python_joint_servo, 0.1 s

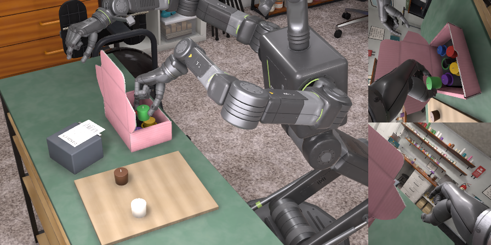R joints 120 50 -99 75 118 -30 -19, 711 -239 191, 45 30 -84, 70 47 54, 30, tips 15 16 124, 16 78 125, 6 44 74, -10 40 66, -21 39 60. L joints 123 20 -95 105 65 -75 32, 546 -2 116, 39 36 -84, -67 74 1, 20, tips 15 -23 124, 15 -70 126, 6 -45 62, -10 -42 56, -22 -41 51. Torso joints 169. Base. Camera 777 1285 988, -22 -79 -58, -96 27 0
right.servo_j([2.087, 0.877, -1.720, 1.304, 2.052, -0.531, -0.329])
right.gripper.move(0.030)
right.move_thumb(0.015, 0.016, 0.124)
right.move_index(0.016, 0.078, 0.125)
right.move_middle(0.006, 0.044, 0.074)
right.move_ring(-0.010, 0.040, 0.066)
right.move_little(-0.021, 0.039, 0.060)
left.servo_j([2.147, 0.340, -1.658, 1.828, 1.130, -1.302, 0.563])
left.gripper.move(0.020)
left.move_thumb(0.015, -0.023, 0.124)
left.move_index(0.015, -0.070, 0.126)
left.move_middle(0.006, -0.045, 0.062)
left.move_ring(-0.010, -0.042, 0.056)
left.move_little(-0.022, -0.041, 0.051)
torso.move(0.169)
base.move(0.000, 0.000, 0.000)

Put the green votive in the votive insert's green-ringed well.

left.servo_j([2.083, 0.201, -1.670, 1.655, 1.079, -1.245, 0.532])
left.gripper.move(0.004)
left.move_thumb(0.016, -0.035, 0.121)
left.move_index(0.016, -0.058, 0.122)
left.move_ring(-0.011, -0.042, 0.056)
left.move_little(-0.021, -0.041, 0.052)
